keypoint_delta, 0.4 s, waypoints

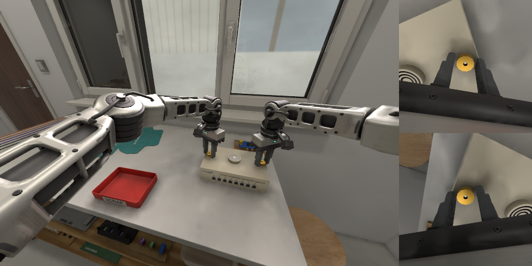R 245 346 404, 0 100 0, -95 0 -33, 34. L 42 346 461, 0 100 0, -66 0 75, 34. Base. Camera 427, 0 48 88, 100 0 0

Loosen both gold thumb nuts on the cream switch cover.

R500500500491501450508501551 L500500500548500512450500489 B500500500
